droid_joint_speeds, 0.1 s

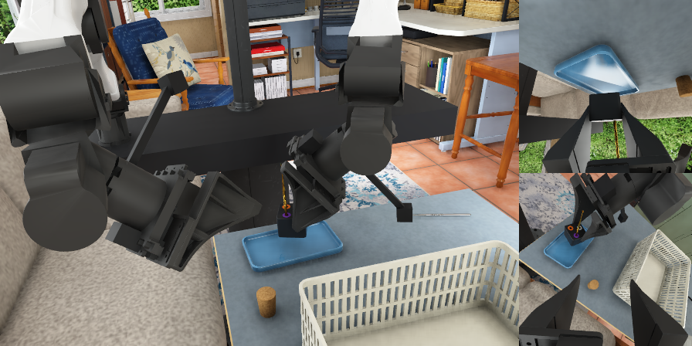R joints 6 54 57 70 45 60, 500 -103 917, -9 71 -70, 82 45 35, 75. L joints 28 43 89 42 42 -81, 396 8 810, -30 -68 -67, 93 -38 -3, 44. Camera 907 -135 1163, -88 14 -46, 20 98 -8

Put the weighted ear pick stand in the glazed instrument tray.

[0.00, 0.00, -0.03, 0.01, 0.00, 0.00, 0.00, 0.00, 0.00, 0.02, -0.07, 0.00, 0.00, 0.55]
